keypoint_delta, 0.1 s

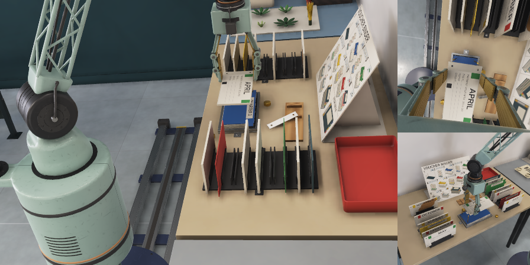R 22 813 1530, 0 100 0, 99 0 -13, 104. Camera 942, -8 56 83, 99 13 0

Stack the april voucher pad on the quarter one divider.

R503500518511500495489500501
